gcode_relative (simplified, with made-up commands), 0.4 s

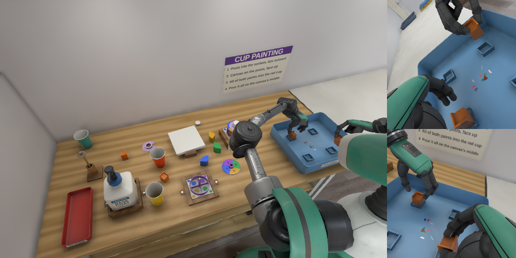R 507 -254 101, -9 42 -90, 97 22 1, 20, tips 15 28 125, 23 61 125, 6 66 126, -10 43 56, -22 42 51. L 598 -86 66, 1 0 -100, -26 97 0, 46, tips 15 -16 124, 24 -78 125, 6 -77 125, -10 -42 59, -22 -41 54. Base. Camera -107 438 848, 69 -1 -72, -4 -100 -3

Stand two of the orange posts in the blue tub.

T1 G91 G1 X-4.7 Y-0.2 Z-29.0 A0.6 B-0.3 C1.0 S6.5
T1 M100 (thumb) -0.9 -5.6 0.7
T1 M100 (index) 0.3 3.0 0.5
T1 M100 (middle) 0.2 3.0 1.5
T1 M100 (ring) 0.2 -0.8 3.1
T1 M100 (little) 1.1 -1.7 2.9
T2 G91 G1 X0.1 Y-0.6 Z20.8 A0.0 B0.0 C0.0 S49.9
T2 M100 (ring) 0.1 0.3 3.2
T2 M100 (little) -0.2 0.3 2.5
